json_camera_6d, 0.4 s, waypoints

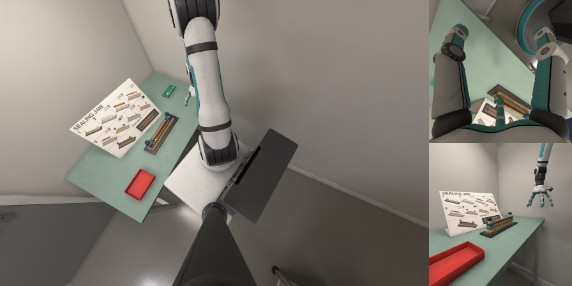R -99 -276 943, 0 36 93, -59 75 -29, 158, tips 0 -90 147, 85 -28 147, 53 73 147, -53 73 147, -85 -28 147. Base. Camera 927, 0 -36 -93
{"arm": {"position": [-0.099, -0.276, 0.943], "rotation": [0.809, 0.548, -0.213, -0.588, 0.754, -0.293], "gripper": 0.158, "thumb": [0.000, -0.090, 0.147], "index": [0.085, -0.028, 0.147], "middle": [0.053, 0.073, 0.147], "ring": [-0.053, 0.073, 0.147], "little": [-0.085, -0.028, 0.147]}, "base": [0.000, 0.000, 0.000]}

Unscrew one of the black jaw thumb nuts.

{"arm": {"position": [-0.097, -0.274, 0.940], "rotation": [0.809, 0.548, -0.213, -0.588, 0.754, -0.293], "gripper": 0.158, "thumb": [0.000, -0.090, 0.147], "index": [0.085, -0.028, 0.147], "middle": [0.053, 0.073, 0.147], "ring": [-0.053, 0.073, 0.147], "little": [-0.085, -0.028, 0.147]}, "base": [0.009, -0.004, 0.000]}
